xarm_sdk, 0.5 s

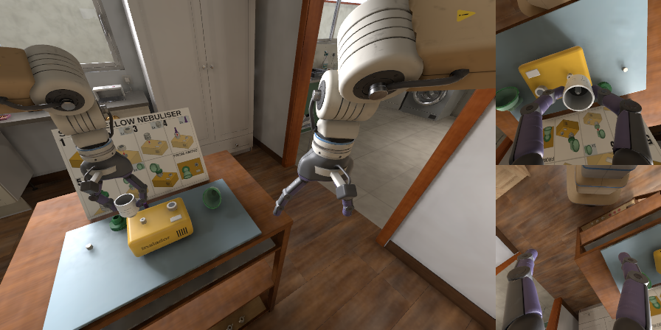R 387 -134 202, 0 0 -100, 0 100 0, 126, tips 0 -74 146, 0 74 147. L 445 309 154, 0 0 -100, -26 97 1, 36, tips 0 26 145, 0 -26 146. Base. Camera 117 1 511, 82 0 -58, 1 -100 0
right.set_servo_cartesian([386.9, -134.0, 202.1, -179.9, -0.1, 180.0])
right.set_gripper_position(850)
right.move_thumb(0.0, -74.4, 146.1)
right.move_index(0.0, 73.6, 146.7)
left.set_servo_cartesian([445.4, 308.5, 154.5, 179.7, -0.1, -164.9])
left.set_gripper_position(244)
left.move_thumb(0.0, 26.5, 145.3)
left.move_index(0.0, -26.3, 146.2)
base.move(0.0, 0.0, 0.0)

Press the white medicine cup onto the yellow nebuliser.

right.set_servo_cartesian([386.9, -133.9, 202.3, -179.9, -0.1, 180.0])
left.set_servo_cartesian([450.3, 289.2, 142.6, 180.3, 0.2, -164.9])
left.set_gripper_position(144)
left.move_thumb(0.0, -2.2, 132.5)
left.move_index(0.0, 16.9, 124.2)
base.move(0.2, -0.1, 0.0)
